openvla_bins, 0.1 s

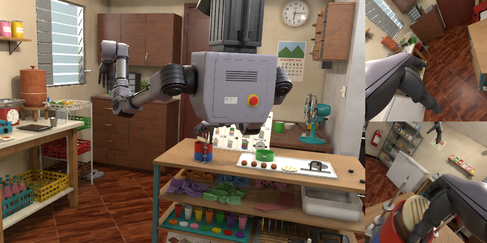R 106 95 1960, -50 86 12, -86 -48 -14, 80, tips 16 -24 118, 23 72 127, 5 70 127, -11 40 67, -27 37 60. L -380 -181 1728, -4 98 18, 26 18 -95, 96, tips 15 12 123, 26 -105 124, 5 -106 125, -16 -106 122, -40 -102 103. Base. Camera 1357, 4 -98 -18

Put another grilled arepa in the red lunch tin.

128 134 129 128 128 128 172 128 128 128 128 128 128 128 128 128 128 128 128 128 128 128 128 128 128 128 128 128 255 128 128 128 128 128 128 128 128 128 128 128 128 128 128 128 128 128 128
